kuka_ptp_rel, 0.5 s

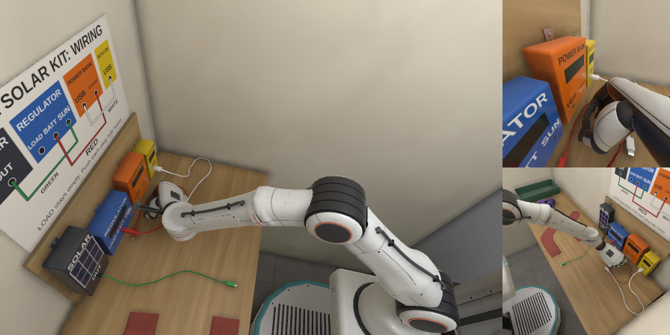R joints 8 50 86 -94 35 152, 834 -215 41, 56 2 -83, 7 -100 2, 0, tips 25 56 154, 27 74 157, 9 62 102, -14 57 91, -30 56 81. Torso joints 541. Camera 530 238 892, -2 -66 -75, -97 -15 16

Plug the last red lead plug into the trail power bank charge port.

PTP_REL {A1 -0.18, A2 1.64, A3 -1.71, A4 0.43, A5 0.17, A6 -0.41}
SET_middle({middle_x 0.1, middle_y 0.3, middle_z -2.9})
SET_ring({ring_x -0.5, ring_y 1.2, ring_z -3.7})
SET_little({little_x -0.6, little_y 1.4, little_z -2.2})
